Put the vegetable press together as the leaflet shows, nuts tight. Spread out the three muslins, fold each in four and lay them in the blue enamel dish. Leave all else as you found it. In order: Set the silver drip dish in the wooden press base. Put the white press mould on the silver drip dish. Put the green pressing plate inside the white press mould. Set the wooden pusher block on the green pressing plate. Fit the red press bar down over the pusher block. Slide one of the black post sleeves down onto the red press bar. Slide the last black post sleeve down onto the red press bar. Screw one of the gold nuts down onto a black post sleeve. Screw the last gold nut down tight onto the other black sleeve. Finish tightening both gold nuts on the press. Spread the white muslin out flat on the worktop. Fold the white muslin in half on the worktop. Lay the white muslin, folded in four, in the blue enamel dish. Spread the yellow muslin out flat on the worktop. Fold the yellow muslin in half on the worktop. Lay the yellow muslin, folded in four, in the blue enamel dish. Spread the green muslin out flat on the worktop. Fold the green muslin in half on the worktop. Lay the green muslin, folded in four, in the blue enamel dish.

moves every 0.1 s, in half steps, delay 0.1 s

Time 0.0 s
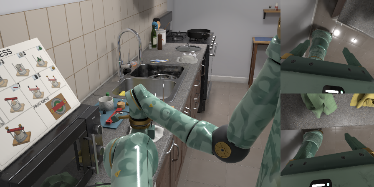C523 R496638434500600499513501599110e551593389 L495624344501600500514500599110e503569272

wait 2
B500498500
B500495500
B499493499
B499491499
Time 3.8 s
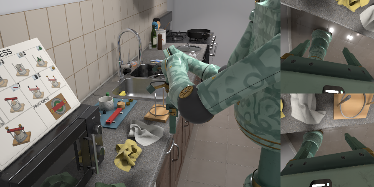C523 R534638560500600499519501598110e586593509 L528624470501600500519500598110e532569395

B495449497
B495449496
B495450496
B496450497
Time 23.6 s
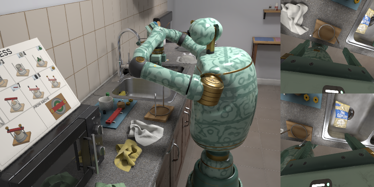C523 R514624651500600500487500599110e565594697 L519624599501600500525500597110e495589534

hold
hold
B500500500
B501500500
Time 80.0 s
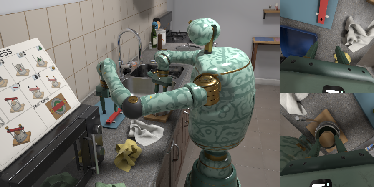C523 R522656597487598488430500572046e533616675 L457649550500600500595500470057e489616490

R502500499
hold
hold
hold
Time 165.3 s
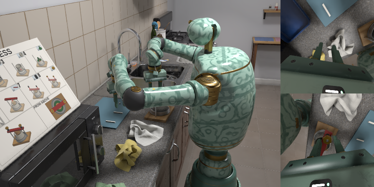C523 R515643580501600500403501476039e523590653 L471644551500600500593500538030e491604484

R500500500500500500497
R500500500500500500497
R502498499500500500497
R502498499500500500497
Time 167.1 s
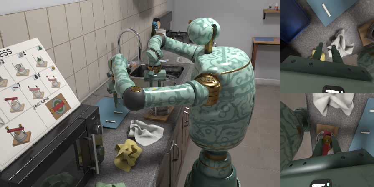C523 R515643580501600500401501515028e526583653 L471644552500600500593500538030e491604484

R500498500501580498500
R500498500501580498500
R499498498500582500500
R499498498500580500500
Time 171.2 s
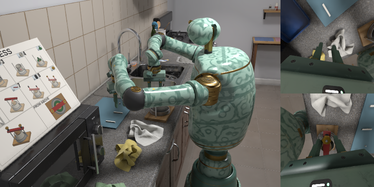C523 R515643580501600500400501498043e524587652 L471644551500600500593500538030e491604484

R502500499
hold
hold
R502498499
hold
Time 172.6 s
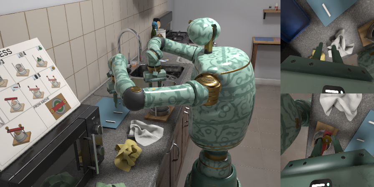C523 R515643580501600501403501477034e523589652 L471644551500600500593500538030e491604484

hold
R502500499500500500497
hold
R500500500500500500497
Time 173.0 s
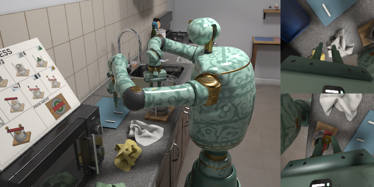C523 R515643580501600501403501477028e523589652 L471644551500600500593500538030e491604484

hold
R500500500500500500497
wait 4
R502500499500518500500
R502500499500550500497
R502500499500572500500
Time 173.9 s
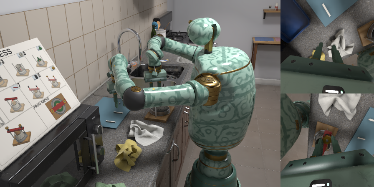C523 R515643580501600500401501487028e524588652 L471644552500600500593500538030e491604484

R500500500500580500500
R499498498499580498500
R499498498499582498500
R499498498500580500500
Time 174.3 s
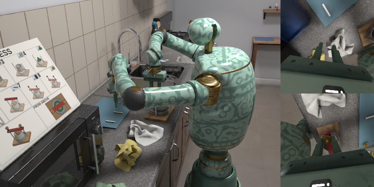C523 R515643580501600500410501544028e526580652 L471644552500600500593500538030e491604484

R499498498502582499500
R499498498502580499500
R501498498500580500500
R501498498500580500500
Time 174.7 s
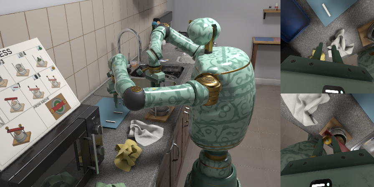C523 R515643580501600500451501587028e530571649 L471644551500600500593500538030e491604484

R501498498500580500500
R501498498500582500500
R501498498500582500500
R501496498499580498500
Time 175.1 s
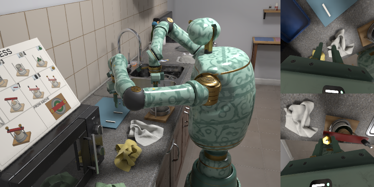C523 R515643580501600499508501600028e535563646 L471644552500600500593500538030e491604484

R501496498499580498500
R499496498500580500500
R500496500502580499500
R500496500502580499500
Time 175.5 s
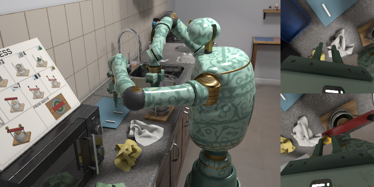C523 R515643580500600498563501578028e540556641 L471644552500600500593500538030e491604484

R502496499500580500500
R502496499500580500500
R502496499500562500500
R500496500500530500500
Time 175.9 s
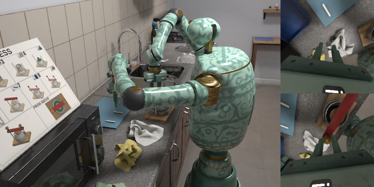C523 R515643580500600499595500530028e546549634 L471644551500600500593500538030e491604484

hold
hold
hold
R502500499500500500515
hold
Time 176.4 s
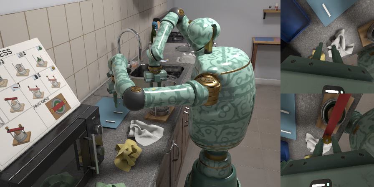C523 R515643580500600498597501523028e547548632 L471644551500600500593500538030e491604484

hold
hold
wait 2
R502498501500474500500
R502498501500426500500
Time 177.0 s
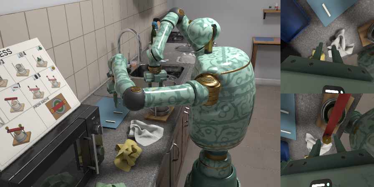C523 R515643579500600498597500523043e547548632 L471644551500600500593500538030e491604484

R501500502501390502500
R499502502499380502500
R498500501499380502500
R500500500501380502500
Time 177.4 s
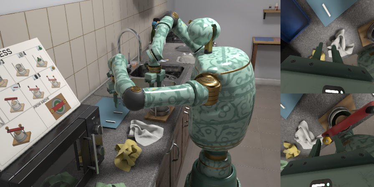C523 R515643580501600498561501580043e540556641 L471644552500600500593500538030e491604484

R500500500501380502500
R502500499500380500500
R502500501500380500500
R501500502501380502500
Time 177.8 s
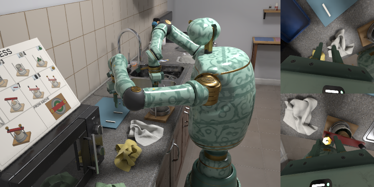C523 R515643580501600499475501597043e532568648 L471644551500600500593500538030e491604484

R501500502501378502500
R502500499500378500500
R502500499500380500500
R502500501501378502500
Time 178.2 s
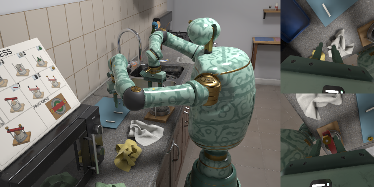C523 R515643580501600500409501542043e526580651 L471644551500600500593500538030e491604484

R502500501501404502500
R502500499500452500500
hold
hold
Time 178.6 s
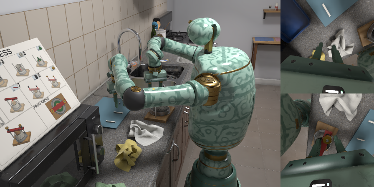C523 R515643580501600501403501477043e523589652 L471644551500600500593500538030e491604484

hold
hold
R501500502500500500497
hold
R500498500500500500497
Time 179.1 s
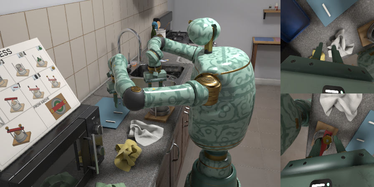C523 R515643580501600501403501477040e523589652 L471644551500600500593500538030e491604484

R502498499
R502500499500500500497
hold
R500498500500502500497
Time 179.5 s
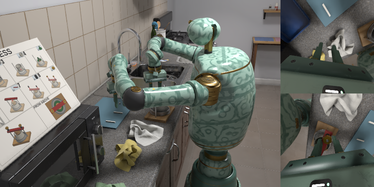C523 R515643580501600501403501477034e523589652 L471644551500600500593500538030e491604484

hold
R502500499500500500497
R502500499
R502500499500500500497
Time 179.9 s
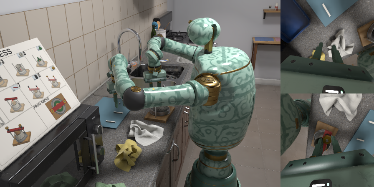C523 R515643580501600501403501478028e523589652 L471644551500600500593500538030e491604484

hold
R502500499500500500497
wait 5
R502498499500518500500
R502498501500550500500
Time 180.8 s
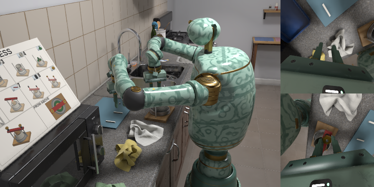C523 R515643580501600501403501478028e523589652 L471644551500600500593500538030e491604484

R502498501500572500500
R502498499500580500500
R502498499500582500500
R502498499502580499500
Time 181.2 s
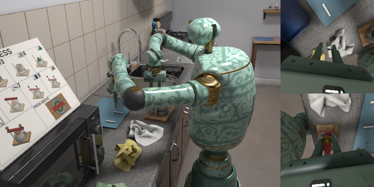C523 R515643580501600500405501530028e526580651 L471644552500600500593500538030e491604484

R500498500501580498500
R500498500499582498500
R499498498500582500500
R501498498500580500500
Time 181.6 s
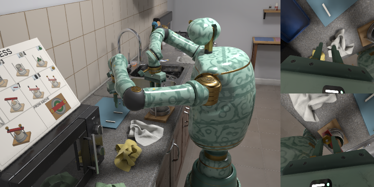C523 R515644580502600500433501574028e529573650 L471644551500600500593500538030e491604484

R501498498500580500500
R501498498499580498500
R501496498499582498500
R502496499502580499500
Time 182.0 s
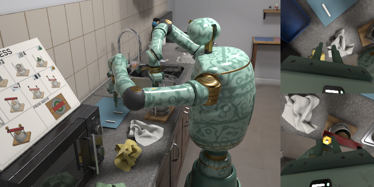C523 R515644580501600499486501599028e533565647 L471644552500600500593500538030e491604484

R502496499502580499500
R501496498500582500500
R501496498500580500500
R502496499500580500500
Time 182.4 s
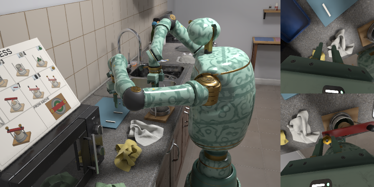C523 R515644579501600498551501586028e540555640 L471644551500600500593500538030e491604484

R500496500500580500500
R500496500500582500500
R500496500500580500500
R500498500500562500500
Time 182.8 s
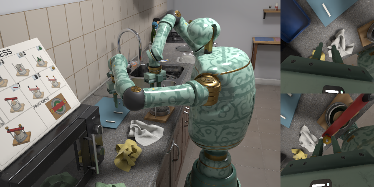C523 R515644579500600498591501542028e546549633 L471644551500600500593500538030e491604484

R502498499502530499500
R502496501502508499500
hold
hold
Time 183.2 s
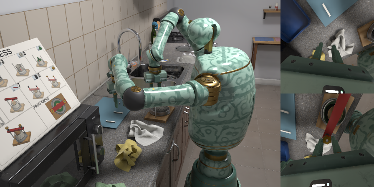C523 R515644579500600499598500522028e547548631 L471644551500600500593500538030e491604484

R502500499500500500515
hold
hold
hold
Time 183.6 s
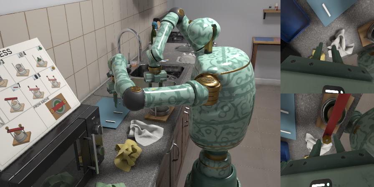C523 R515644579500600498598500522043e547548631 L471644551500600500593500538030e491604484

hold
hold
R500498500500472500500
R501500502500426500500
R501500502501392502500
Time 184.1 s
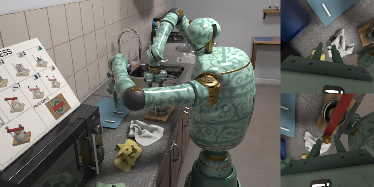C523 R515644579500600499593500536043e546549632 L471644551500600500593500538030e491604484

R501500502499380502500
R501500502499378502500
R499500502501378502500
R500500500501380502500
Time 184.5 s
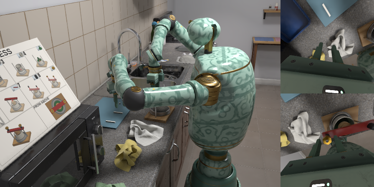C523 R515644579501600499520501598043e535562645 L471644552500600500593500538030e491604484

R500500500500382500500
R502500499500380500500
R502500501501378502500
R502500501501380502500
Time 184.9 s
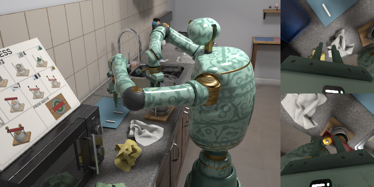C523 R515644579501600499437501578043e529574650 L471644551500600500593500538030e491604484

R502500499501378502500
R500500500500378500500
R501500502500378500500
R501500502501406502500
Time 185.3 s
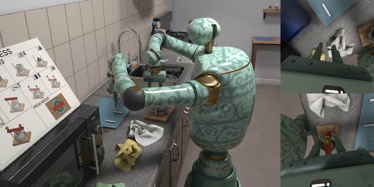C523 R515643579501600500400501498043e524586652 L471644551500600500593500538030e491604484

R502500499501454502500
hold
R502500499
hold
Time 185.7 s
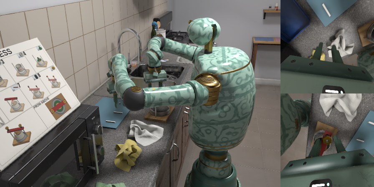C523 R515644579500600501403501478043e523588652 L471644551500600500593500538030e491604484

hold
hold
R502498499500500500497
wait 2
R502500499500500500497
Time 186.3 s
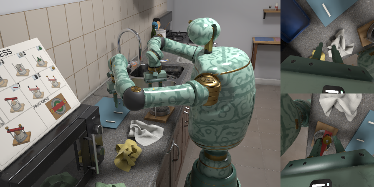C523 R515644580501600501402501478040e523588652 L471644551500600500593500538030e491604484

hold
R502500499500500500497
hold
R500500500500500500497
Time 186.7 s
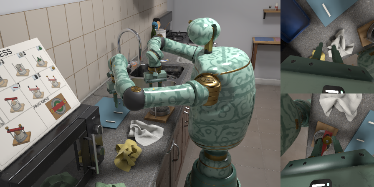C523 R515644579501600501402501478034e523588652 L471644551500600500593500538030e491604484

hold
R501498502500500500497
R502498501
R502498499500500500497
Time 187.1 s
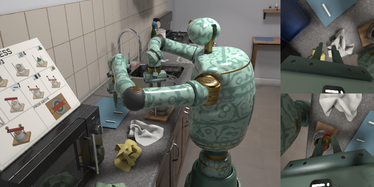C523 R515644580501600501402501478028e523589652 L471644551500600500593500538030e491604484

hold
R502498499500500500497
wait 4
R502498499500518500500
R502498499500550500500
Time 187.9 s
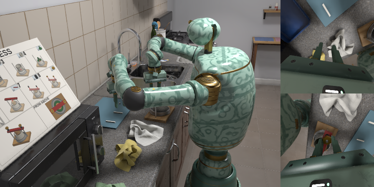C523 R515644580501600501402501482028e523588652 L471644552500600500593500538030e491604484

R502498499500572500500
R502498499500580500500
R502498499499580498500
R502498499499580498500
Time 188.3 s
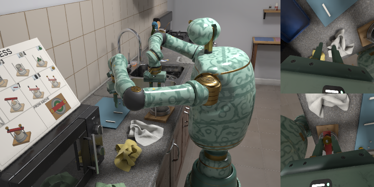C523 R515644580501600500405501531028e526582651 L471644552500600500593500538030e491604484

R502498499501580498500
R502498499502580499500
R502498499500582500500
R502498499500582500500
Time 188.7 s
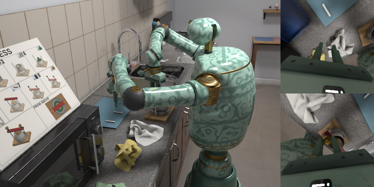C523 R515644580501600500445501583028e530571649 L471644551500600500593500538030e491604484

R501498498499582498500
R501498498499580498500
R501498498500580500500
R501496498500580500500
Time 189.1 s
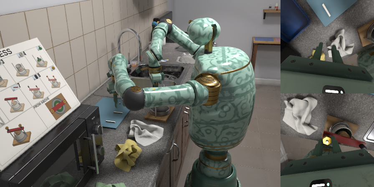C523 R515644579501600499501501600028e535563645 L471644552500600500593500538030e491604484

R501496498499580498500
R501496498499580498500
R501496498500580500500
R501496498502580499500
